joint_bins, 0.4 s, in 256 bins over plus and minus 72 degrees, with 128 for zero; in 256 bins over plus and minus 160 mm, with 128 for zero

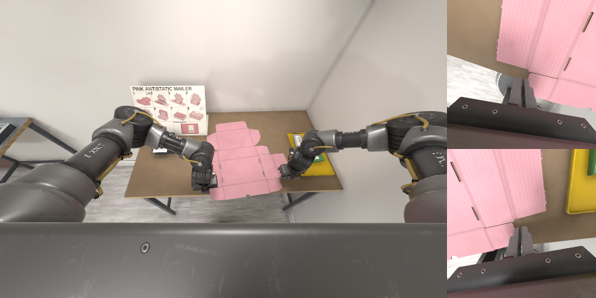R joints 73 41 -121 101 -51 -22 -43, 417 -323 48, 2 -4 -100, 16 -99 4, 4. L joints 69 7 -120 102 -65 -27 15, 351 87 47, 1 4 -100, 16 -99 -4, 4. Torso joints 897. Base. Head 0 57. Camera 119 -1 779, 54 0 -84, 0 -100 0

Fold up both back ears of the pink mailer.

129 117 135 102 133 143 116 103 134 132 130 108 141 136 103 106 128 128 128 128 128 128
